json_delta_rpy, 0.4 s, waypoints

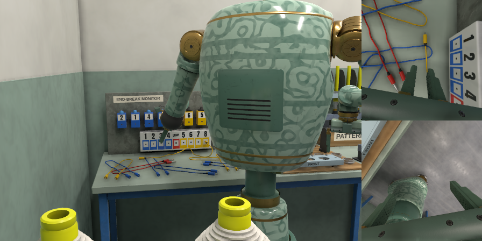R 363 -242 133, 0 0 -100, 0 -100 0, 110. L 350 572 106, -11 43 -89, 91 40 8, 21. Base. Camera -1039 -239 470, 88 45 -17, 45 -89 -1

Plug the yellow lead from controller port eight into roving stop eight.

{"right": {"position": {"x": -0.1, "y": 0.3, "z": 0.0}}, "left": {"position": {"x": -34.7, "y": 87.4, "z": -57.0}, "rotation": {"roll": -0.6, "pitch": -1.6, "yaw": 25.4}}, "base": {"forward": 0.2, "left": 0.1, "turn_left": 0.0}}
